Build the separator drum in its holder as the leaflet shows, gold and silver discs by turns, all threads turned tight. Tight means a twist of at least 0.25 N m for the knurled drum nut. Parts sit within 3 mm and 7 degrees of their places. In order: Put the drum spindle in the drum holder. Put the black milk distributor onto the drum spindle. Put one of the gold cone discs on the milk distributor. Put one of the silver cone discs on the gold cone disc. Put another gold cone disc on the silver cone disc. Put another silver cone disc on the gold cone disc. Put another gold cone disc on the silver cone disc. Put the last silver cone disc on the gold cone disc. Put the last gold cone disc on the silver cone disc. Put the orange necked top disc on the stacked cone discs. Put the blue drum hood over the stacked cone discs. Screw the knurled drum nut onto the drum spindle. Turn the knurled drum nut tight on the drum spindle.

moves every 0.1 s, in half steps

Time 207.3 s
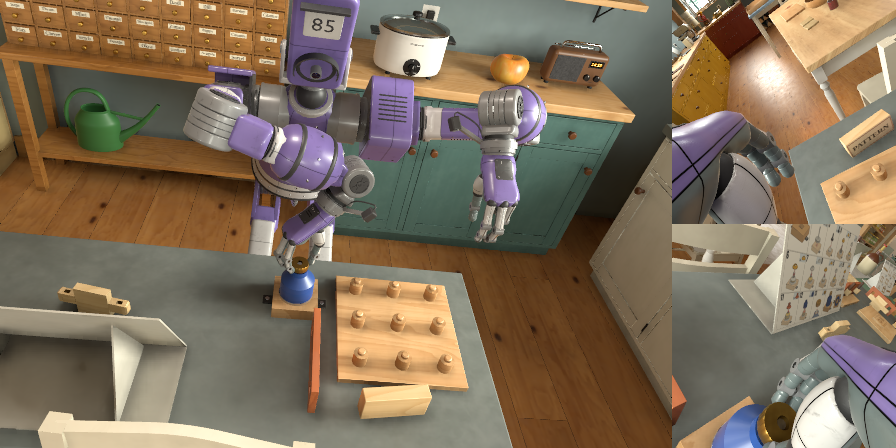C538 R507689451500600500406500465033t515523624i524570625m506571626r490543557e461616460 L589644442500600500488500599046t515484625i524423626m507423626r490460566e626628521

R502500500500606500500
R502500500502606500500t502510498
R502500500502604500500t502509498m500494498
R502500500500602500500t502508498i499495499e494516494
R502500498500604500500
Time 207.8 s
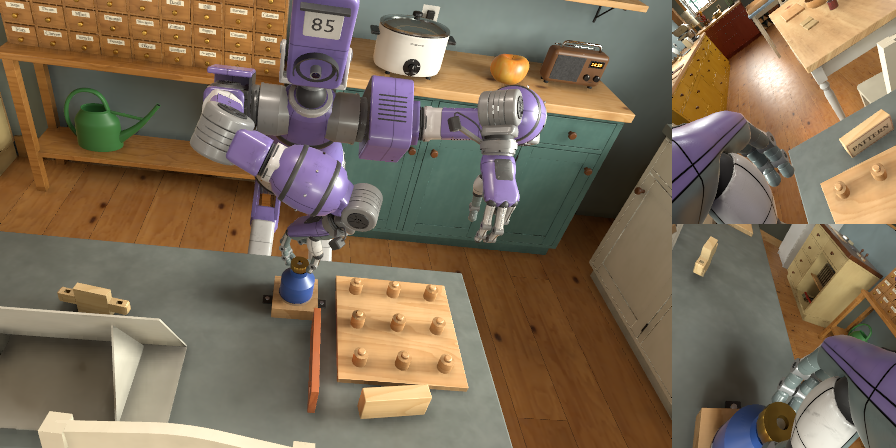C538 R507689451500600500419500559033t516523624i524571626m506571626r490543556e464621459 L589644442500600500488500599046t515484625i524423626m507423626r490460566e626628521

R500500498500604498500
R500500498500602498500t500510498i499493499m500493498
R500500498500606500500t500512498e440498500
R500500498500604500500t500513497i499492498m500492497
R500500500500596498500
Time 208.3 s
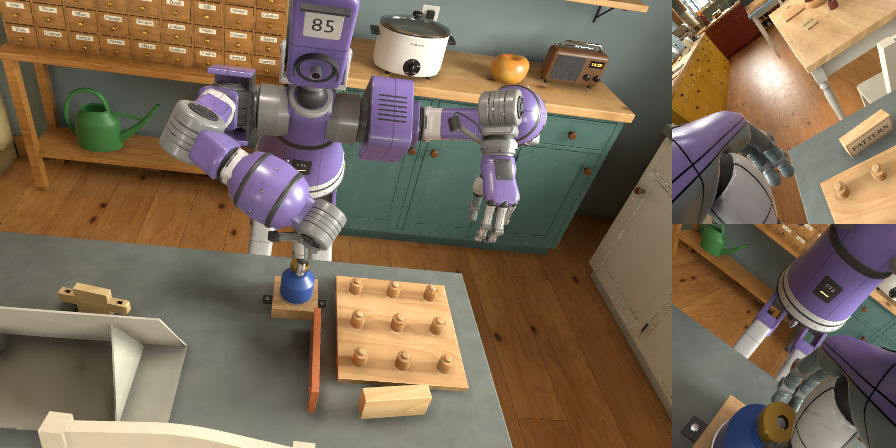C538 R506690451499600500502500600033t515523624i525570625m506571625r490543556e451622458 L589644442500600500488500599046t515484625i524423626m507423626r490460566e626628521

R500500500500580498500t501511498i498493498m500493498r500500499
R500498498500554498500i498494499
R500498498500522500500t501512498
hold
R500500500
hold
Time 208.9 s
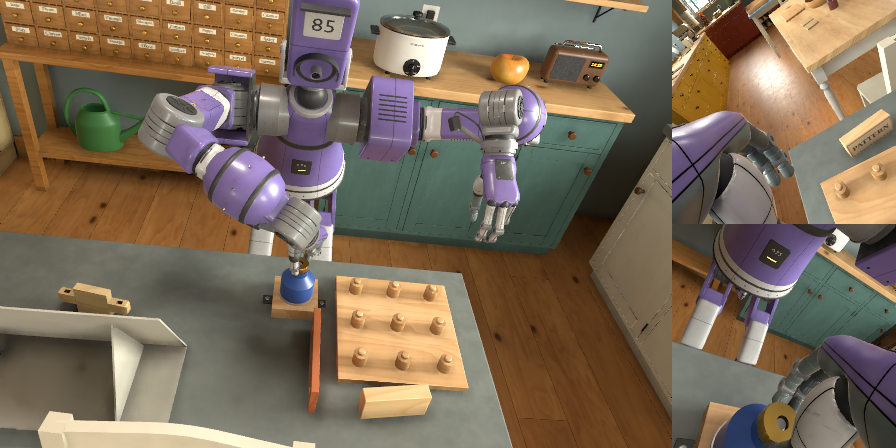C538 R506690451500600500534500594033t515523624i524570626m506571625r490543555e441621459 L589644442500600500488500599046t515484625i524423626m507423626r490460566e626628521

Rt501505499i500497499m500497499
Rt500499500i500499500m500499500
Ri500501500m500501500
Rt500499500i499502500m500502500
Rt500498500i499502500m500502500
Rt500497500i500503500m500503500
Rt500495500i500506500m500504500r500499504
Ri500504500r500497506
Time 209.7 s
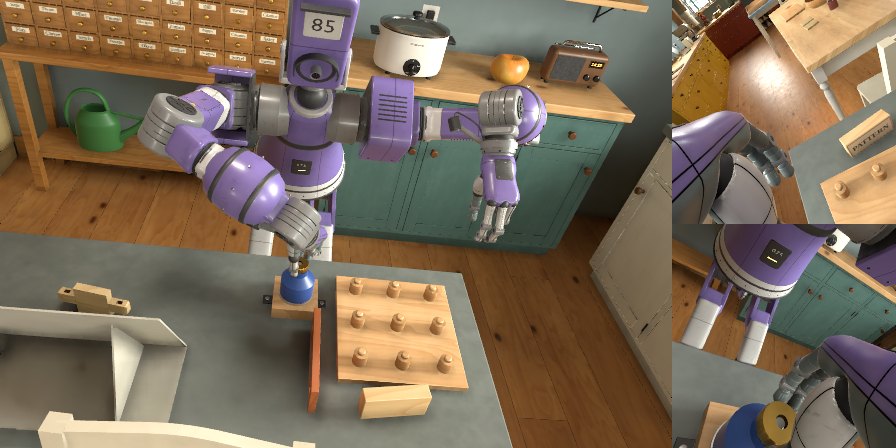C538 R506689451500600500534500594042t515518624i524576626m506575626r490542556e441621459 L589644442500600500488500599046t515484625i524423626m507423626r490460566e626628521

Rr500497507
Rr500499506
Rr500500504
hold
R500500500500486500500r500500501
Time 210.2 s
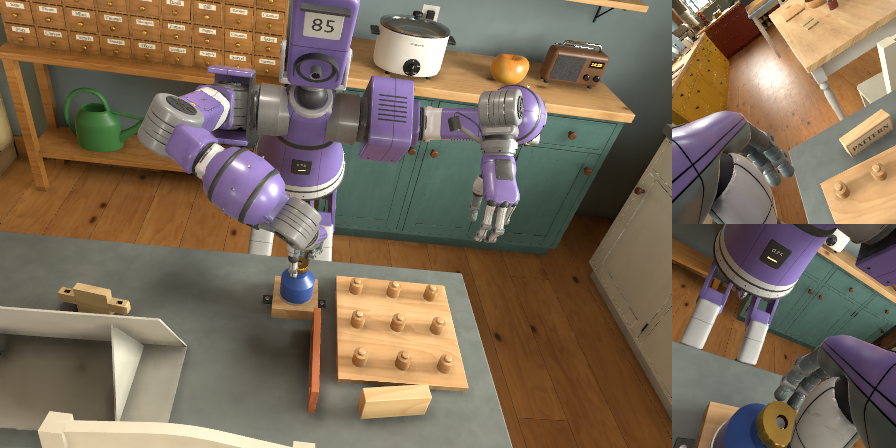C538 R506689451500600500534500594047t516516624i524578626m507577626r490540565e441621459 L589644442500600500488500599046t515484625i524423626m507423626r490460566e626628521

R500500500500462500500r500500501
R502500500500434500500e554504492
R502500500500410500500
R502500500498400500500
R502502500500396500500
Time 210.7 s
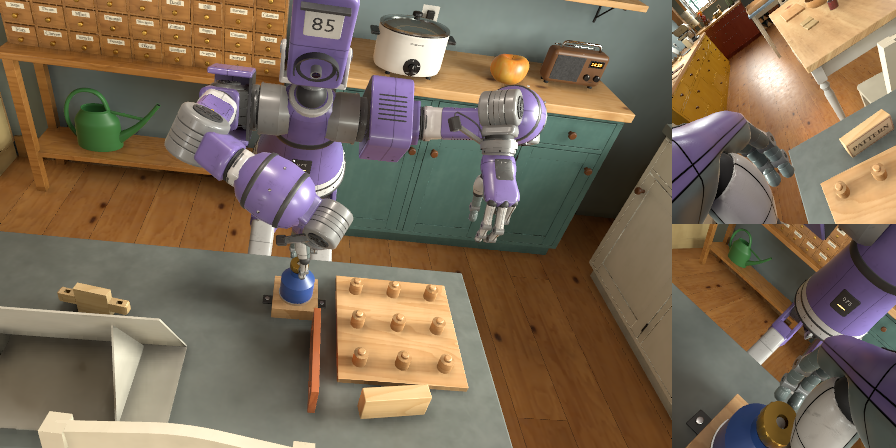C538 R506689451501600500470500595047t516516624i524578626m506577626r490540566e454623457 L589644442500600500488500599046t515484625i524423626m507423626r490460566e626628521

R502500500500398500500e556490506
R502500502500394502500
R500500502498394502500
R500500502498398500500
R500500502500396500500
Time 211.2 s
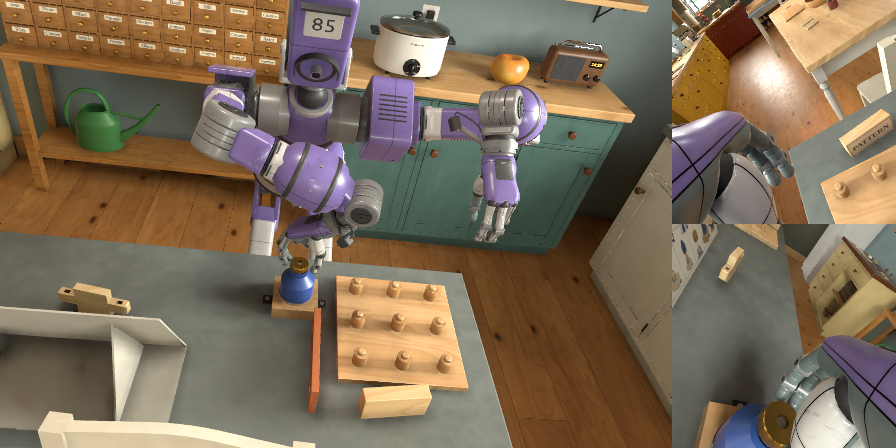C538 R507690451500600500404500528047t516516624i524578626m506577626r490540566e464620459 L589644442500600500488500599046t515484625i524423626m507423626r490460566e626628521

R500500502500396500500e494476508
R500500500500396500500
R500500500500396500500
R500500502500398500500e458476507
R498500502500398500500
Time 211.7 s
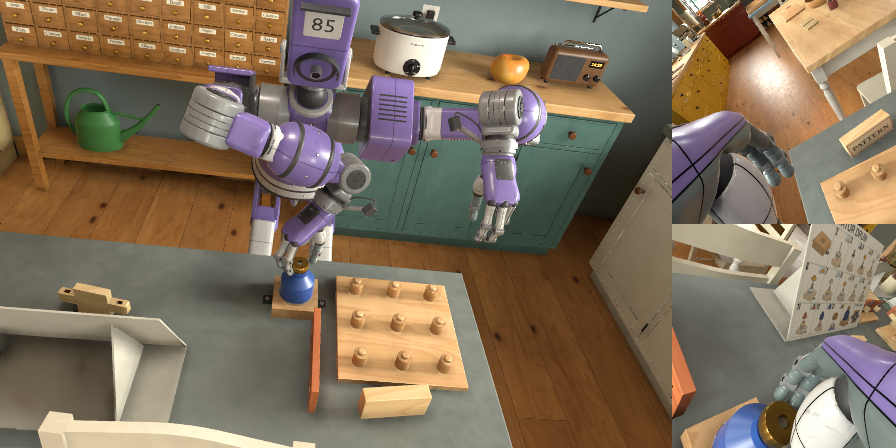C538 R507690451500600500424500435047t516516624i524578626m506577626r490540566e458614461 L589644442500600500488500599046t515484625i524423626m507423626r490460566e626628521

R498500502500398500500
R498500500500396498500
R498500500500396498500e403496517
R498500500500398500500
R500500500500398500500
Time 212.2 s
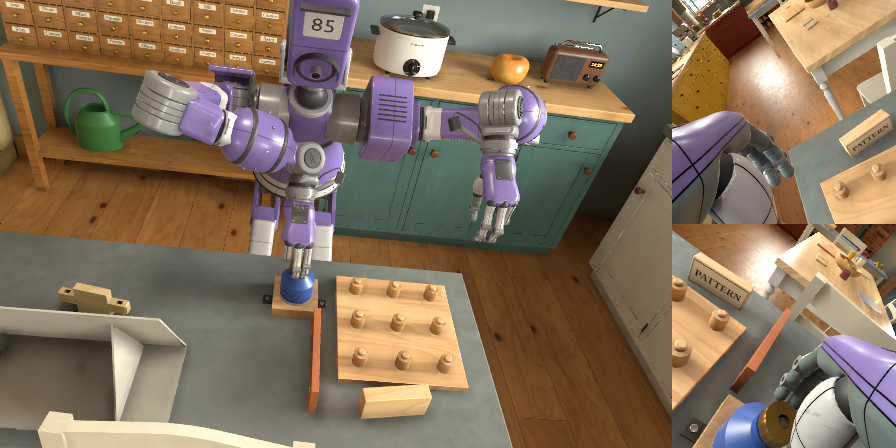C538 R506690451499600500512500401047t516516624i524578626m506577626r490540566e435613464 L589644442500600500488500599046t515484625i524423626m507423626r490460566e626628521

R498500500502398498500e395520533
R498500498502406498500
R498498496500424498500
R500498496500448498500
R500498496500478498500
